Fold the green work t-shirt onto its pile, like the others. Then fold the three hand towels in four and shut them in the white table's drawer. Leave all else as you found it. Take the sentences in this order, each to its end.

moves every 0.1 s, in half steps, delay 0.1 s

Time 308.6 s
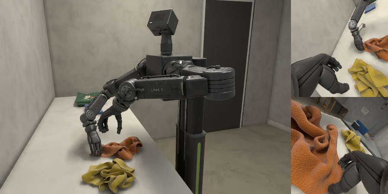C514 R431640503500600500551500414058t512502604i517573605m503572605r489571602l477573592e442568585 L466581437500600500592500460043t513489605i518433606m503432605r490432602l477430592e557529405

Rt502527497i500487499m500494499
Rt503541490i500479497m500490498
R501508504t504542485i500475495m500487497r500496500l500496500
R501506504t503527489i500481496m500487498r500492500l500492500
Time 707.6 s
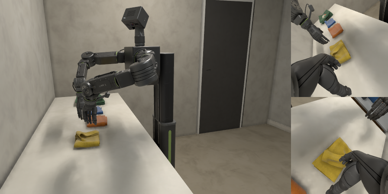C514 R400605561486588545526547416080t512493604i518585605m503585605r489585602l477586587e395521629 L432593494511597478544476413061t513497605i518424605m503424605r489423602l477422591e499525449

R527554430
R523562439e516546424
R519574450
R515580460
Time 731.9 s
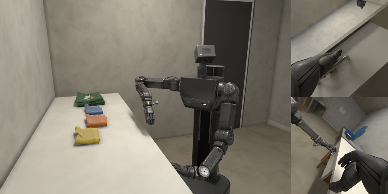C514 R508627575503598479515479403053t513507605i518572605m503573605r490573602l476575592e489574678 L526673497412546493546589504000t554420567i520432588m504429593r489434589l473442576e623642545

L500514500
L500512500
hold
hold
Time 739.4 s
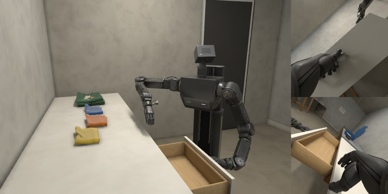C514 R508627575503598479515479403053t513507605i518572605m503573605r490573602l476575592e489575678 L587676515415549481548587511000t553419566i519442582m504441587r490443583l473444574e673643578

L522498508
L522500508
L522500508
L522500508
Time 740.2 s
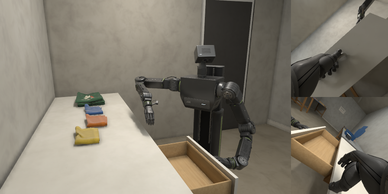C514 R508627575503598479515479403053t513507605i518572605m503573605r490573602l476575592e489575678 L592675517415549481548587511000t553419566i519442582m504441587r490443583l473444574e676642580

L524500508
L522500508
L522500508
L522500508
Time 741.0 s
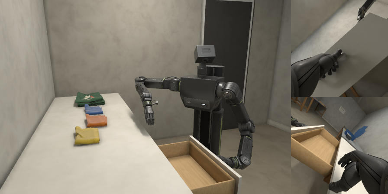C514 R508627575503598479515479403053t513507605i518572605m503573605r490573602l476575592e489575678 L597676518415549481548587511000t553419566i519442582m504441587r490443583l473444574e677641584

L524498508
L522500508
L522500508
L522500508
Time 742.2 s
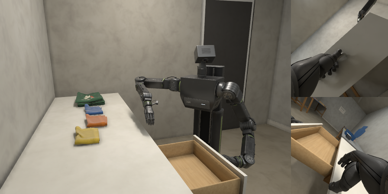C514 R508627575503598479515479403053t513507605i518572605m503573605r490573602l476575592e489575678 L604676520415549480548587511000t553419566i519442582m504441587r490443583l473444574e680639587

L522498508
L522498508
L524500508498496502500
L524500510
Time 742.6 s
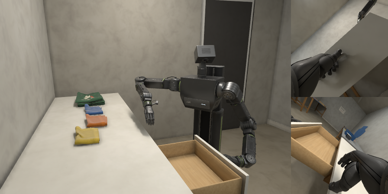C514 R508627575503598479515479403053t513507605i518572605m503573605r490573602l476575592e489575678 L606675521415549480548587511000t553419566i519442582m504441587r490443583l473444574e681638587

L522500510
L522498508e508492511
L522498508
L522498508
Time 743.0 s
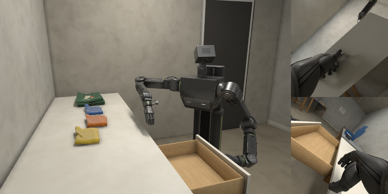C514 R508627575503598479515479403053t513507605i518572605m503573605r490573602l476575592e489575678 L609675522416550480548587512000t553419566i519442582m504441587r490443583l473444574e682637588

L522500508
L522500508498496502500
L522498508
L522498508
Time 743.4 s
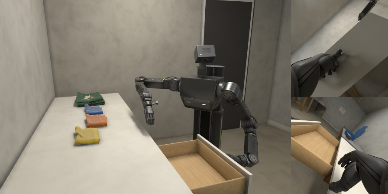C514 R508627575503598479515479403053t513507605i518572605m503573605r490573602l476575592e489575678 L611676522415550480548587512000t553419566i519442582m504441587r490443583l473444574e683636589

L522498508
L524500510
L502498502500500500500
L500498502498498502500
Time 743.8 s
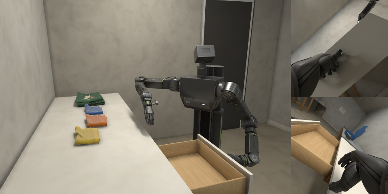C514 R508627575503598479515479403053t513507605i518572605m503573605r490573602l476575592e489575678 L612676523416550481549586512000t553419567i519442582m504441587r490443583l473443575e684635589

hold
hold
hold
hold
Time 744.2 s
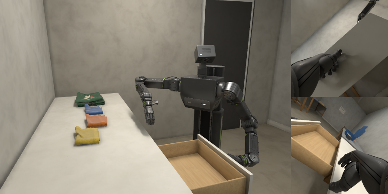C514 R508627575503598479515479403053t513507605i518572605m503573605r490573602l476575592e489575678 L612675523416550481549586511000t553419567i519442582m504441587r490443583l473444574e684636589

L507498503499494504500
L504498501m500499501
L504496501498498502500i500497503m500496502r499497502l501501500
L504490501496500503500t501501500i500493505m500491505r499493505l500499502
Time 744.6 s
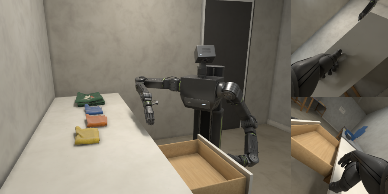C514 R508627575503598479515479403053t513507605i518572605m503573605r490573602l476575592e489575678 L612675522415550480548587512000t553419567i519442582m504440588r490443583l473444574e683636589

L504480501496504503500m500493504l500500501
L504464501496506503500i500493503m500493503r500494504l500498502
L506448501498508500500i500496502l500498501
L511434502499508496500m500497501
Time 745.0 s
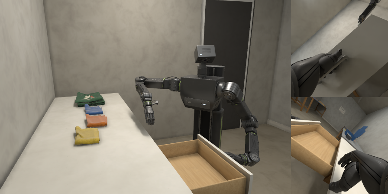C514 R508627575503598479515479403053t513507605i518572605m503573605r490573602l476575592e489575678 L612672522415549482548587510000t554420566i519434587m504432593r489436589l473443577e684635589

L515428501500510492500r500499500l500499500e538468505
L518424501501512485500e547460499
L520424500502512481500l500500499e555450489
L516426499501514475500e563440476
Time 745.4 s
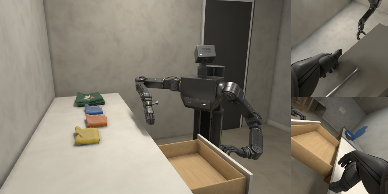C514 R508627575503598479515479403053t513507605i518572605m503573605r490573602l476575592e489575678 L615660523417554487554584507000t554420566i519432588m504430593r489434589l473442577e691630589

L507428497501516471500e556442465
L499430494500518469500e550446452
L492434489500520467500e547442436
L485436487499520465500e545436418
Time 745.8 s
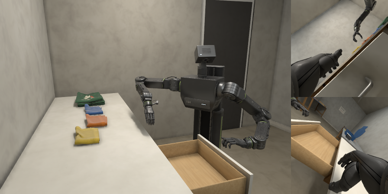C514 R508627575503598479515479403053t513507605i518572605m503573605r490573602l476575592e489575678 L616649522427568495568574502000t554420566i519432588m504430593r489434589l473442576e701620584

L481440485499520465500e536440412
L477446486498518470500e523454416
L475456488499516474500e512462422
L478466490498512480500e504472436
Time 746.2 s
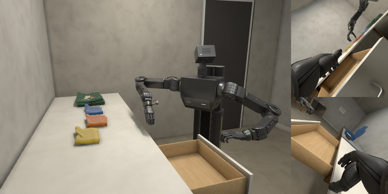C514 R508627575503598479515479403053t513507605i518572605m503573605r490573602l476575592e489575678 L613640520441581502580559493000t554420566i519432588m504430593r489434589l473442576e707610570

L484474491499510486500e499484451
hold
L496492499499502496500
hold
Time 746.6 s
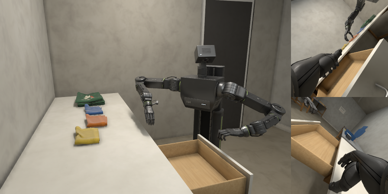C514 R508627575503598479515479403053t513507605i518572605m503573605r490573602l476575592e489575678 L611636519448585505585552489000t554420566i519432588m504430593r489434589l473442576e707607561

L500498502
hold
hold
R500496502 L500496502
R500486502e500488500 L500488502e500488498
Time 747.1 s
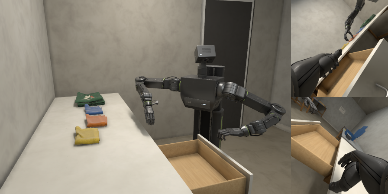C514 R508627575503598479515479403053t513507605i518572605m503573605r490573602l476575592e489575678 L611636519449586505585552489000t554420566i519432588m504430593r489434589l473442576e707607561

R500472502e500472500 L500472502e500472498
R502456502e500458500 L502456502e500458498
R502442502e500452502 L502442502e500452498
R502444502e500452502 L502444502e500452498
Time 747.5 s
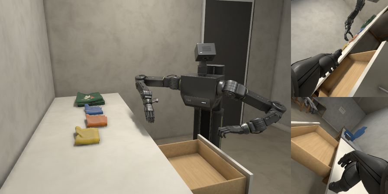C514 R508622575503598479515479403053t513507605i518572605m503573605r490573602l476575592e489571678 L611631519449586505585552489000t554420566i519432588m504430593r489434589l473442576e707603560

R500446502e500454502 L500446500e500454498
R500452502e500454500 L500452500e498454498
R500450502e500452500 L500450500e498452500
R500450502e500448500 L500450502e498448500
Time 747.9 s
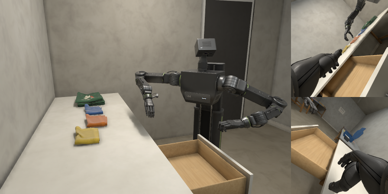C514 R508613575503598479515479403053t513507605i518572605m503573605r490573602l476575592e489563678 L611622518449586505585552489000t554420566i519432588m504430593r489434589l473442576e707595560

R500444502e500446500 L500444502e500446500
R500448502e500446498 L500448502e500448500
R500450502e500448498 L502448502e500448500
R502450500e500450498 L502450502e500450500
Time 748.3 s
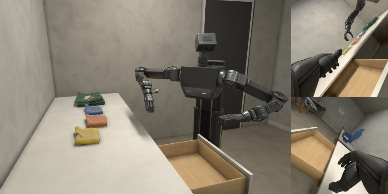C514 R508604575503598479515479403053t513507605i518572605m503573605r490573602l476575592e489555678 L611613519449586505585552489000t554420566i519432588m504430593r489434589l473442576e707586560

R502448500e500452500 L502450502e500450500
R502450502e500452500 L500450502e500452500
R500452502e500452500 L500452502e498452498
R500460502e500452498 L500460502e498454500
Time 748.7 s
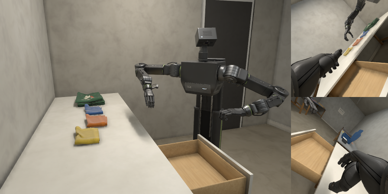C514 R508596575503598479515479403053t513507605i518572605m503573605r490573602l476575592e489546678 L611605519449586505585552489000t554420566i519432588m504430593r489434589l473442576e707578560

R500474502e500462498 L500474502e498464500
hold
hold
hold
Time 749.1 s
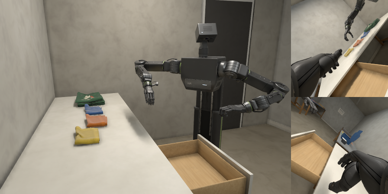C514 R508592575503598479515479403053t513507605i518572605m503573605r490573602l476575592e489540678 L611601519448586505585552489000t554420566i519432588m504430593r489434589l473442576e707572561

hold
Lt502502502i500499502
Lt510520513i500494510m500497503r500498502l500500501
Lt504546529i499486516m500491508r500493507l501495507
Lt480569535i499483513m500486510r500484512l502484512
Lt454569526i499487506m499487508r500481510l503474509
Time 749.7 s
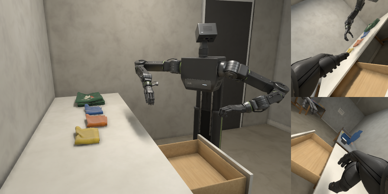C514 R508592575503598479515479403053t513507605i518572605m503573605r490573602l476575592e489540678 L611601519449586505585552489013t563448586i519421602m504423599r489429594l474439581e707572561

Lt458549511r500484505l503478503
Lt473528499i499498499m500495501
Lm500497501l501496498
Lt493505498
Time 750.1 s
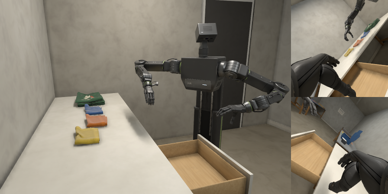C514 R508592575503598479515479403053t513507605i518572605m503573605r490573602l476575592e489540678 L611601519449586505585552489080t518507604i518412604m503412605r489411602l476415587e707572561

Li500499500
hold
hold
Ll499498499
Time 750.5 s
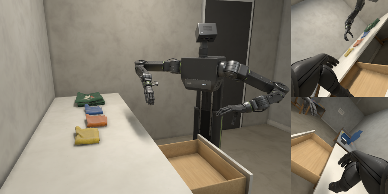C514 R508592575503598479515479403053t513507605i518572605m503573605r490573602l476575592e489540678 L611601519449586505585552489080t513510603i518411604m503410606r489410602l477414587e707572561

hold
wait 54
B501500499
B505498494
B514494485
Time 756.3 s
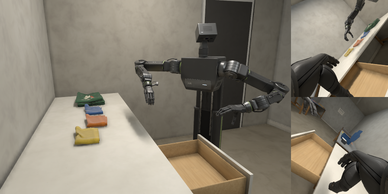C514 R508592575503598479515479403053t513507605i518572605m503573605r490573602l476575592e489540678 L611601519449586505585552489080t513510603i518411604m503410606r489410602l476412586e707572560

B524489474
B534484464
B542480455
B549476447
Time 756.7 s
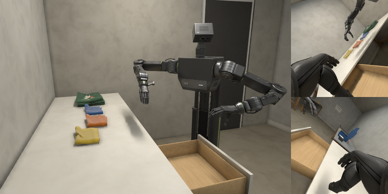C514 R500591577501598479510479403053t513507605i518572605m503573605r490573602l476575592e484540682 L599601516448585507584552484080t513510603i518411604m503410606r489410602l476412586e693572549

B554473441
B557471437
B559469434
B561469433
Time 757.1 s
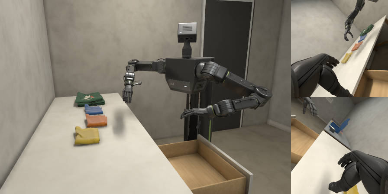C514 R467592587498598479492479403053t513507605i518572605m503573605r490573602l476575592e473540692 L553601509451586517580552469080t513510603i518411604m503410606r489410602l476412586e657572526

B560469434
B557471437
B553473441
B547477448
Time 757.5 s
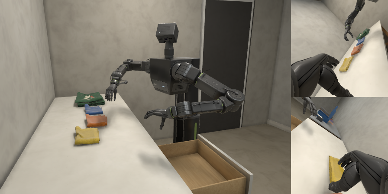C514 R439592603495598480475479405053t513507605i518572605m503573605r490573602l476575592e462540707 L510601510455586525573552455080t513510603i518411604m503410606r489410602l476412586e610572508

B540481456
B532485465
B523489475
B512494486
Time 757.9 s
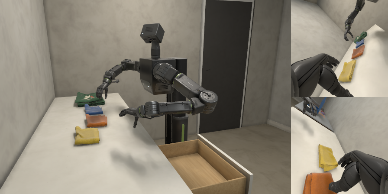C514 R417592622491598481460479411053t513507605i518572605m503573605r490573602l476575592e457540719 L472601519460586532565551444080t513510603i518411604m503410606r489410602l476412586e577572502

hold
hold
hold
hold
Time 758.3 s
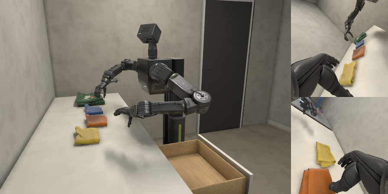C514 R414592625491598481458479412053t513507605i518572605m503573605r490573602l476575592e457540721 L467601521460586533564552443080t513510603i518411604m503410606r489410602l476412586e571572501

hold
hold
hold
hold
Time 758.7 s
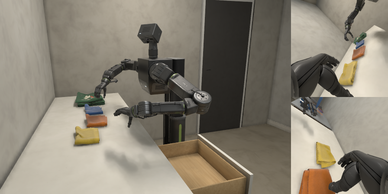C514 R414592624491598481458479412053t513507605i518572605m503573605r490573602l476575592e456540720 L467601520460586533564552443080t513510603i518411604m503410606r489410602l476412586e571572501

hold
hold
hold
hold
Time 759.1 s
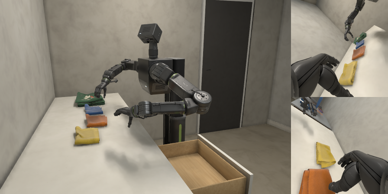C514 R414592624491598481458479412053t513507605i518572605m503573605r490573602l476575592e456540721 L467601520460586533564552443080t513510603i518411604m503410606r489410602l476412586e571572501

hold
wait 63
L492500502498504498500t500499501i500501501m500502500r501501500l500501500
L482500501497508496500r501502500
L464500503495512495500
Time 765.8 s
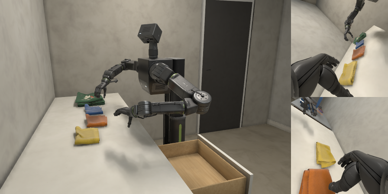C514 R414592625491598481458479412053t513507605i518572605m503573605r490573602l476575592e456540721 L467601521461586533563551442080t512510603i518411604m503411606r489411602l477414587e570571500

L450502506493518493500t500497501i500502501m500502500r500503500l499500500
L437504510490522490500t500496502i500503501l500499500
L427508512488526488500t500489502i500506501m500504500r500504500l500501500
L427510510488526488500t500497501i500502500
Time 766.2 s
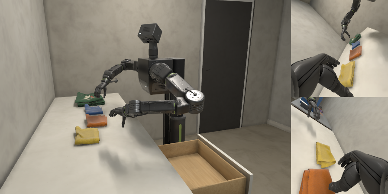C514 R414592624491598481458479412053t513507605i518572605m503573605r490573602l476575592e456540721 L460602522467588533560547435080t513508604i517415605m503413606r490414602l477416588e559568490

L430512505486526489500t500487502i500504501m500503500e383482453
L432514507486524489500t500502499i500499499l500499500e395538486
L427516512486522490500t500494501i500503501m500502500l500500501
L418520520486522492500t500507498i500497499m500501500r500501501
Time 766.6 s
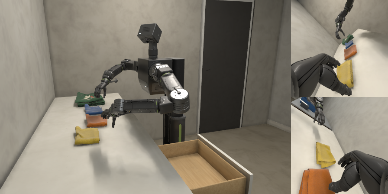C514 R414592624491598481458479412053t513507605i518572605m503573605r490573602l476575592e456540721 L446605523480593530551536422068t513499606i517419606m503417606r490416602l477416588e540564481

L413526525486520492500t500498500i500501500m500501500
L410532530487520494500t500488501i500506501m500504500r500502500
L412538531485518495500t500502499i500500499m500501500
L416542530485520495500t500497500i500501500m500502500l500501501e387532536
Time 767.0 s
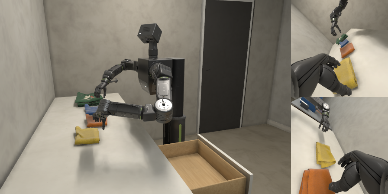C514 R414592624491598481458479412053t513507605i518572605m503573605r490573602l476575592e456540721 L432610527488596526543528414061t513494606i517422607m503419606r490418602l477417588e521577486

L424546529485518495500t500509499i500495499m500499500l500499500e392510531
L428552526487518496500t500505499i500499499l500501501e399494528
L433558521489514498500e410496532
L438566518492512500500e420506538
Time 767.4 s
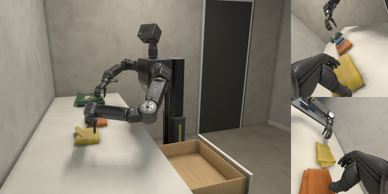C514 R414592625491598481458479412053t513507605i518572605m503573605r490573602l476575592e456540721 L419618531494598519533520408069t512501605i517419606m503419606r490419602l477418589e503581491

L448572516492510500500
L462574515
L480568512496504501500
L492560510
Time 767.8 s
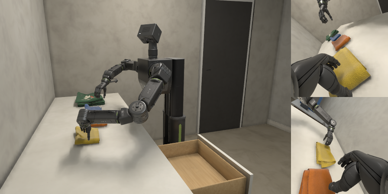C514 R414592625491598481458479412053t513507605i518572605m503573605r490573602l476575592e456540721 L411630534495599516528516406070t512502605i517420605m503419606r490419602l477420590e490582498

L500548508
L501534506
hold
hold
